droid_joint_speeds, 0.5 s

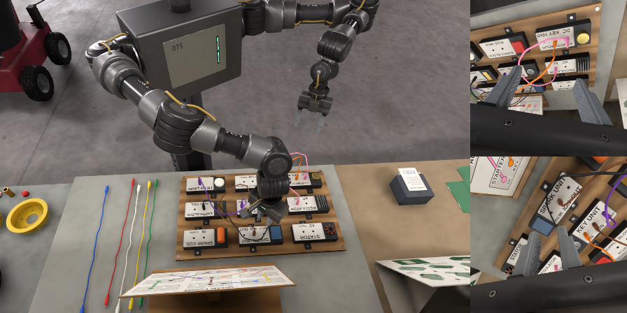R joints 96 -3 -119 59 -68 20 48, 613 -54 213, -1 0 -100, -96 -28 1, 24. L joints 96 60 -96 135 -68 -5 109, 427 273 279, 20 -28 -94, 82 57 0, 70. Torso joints 905. Base. Camera 891 -348 1032, -52 34 -79, 55 84 0

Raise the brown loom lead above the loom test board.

[-0.33, -0.09, -0.12, -0.31, 0.17, -0.11, -0.06, 0.78, 0.00, 0.00, 0.00, 0.00, 0.00, 0.00, 0.01, 0.37, 0.000, 0.000, 0.000, 0.000]
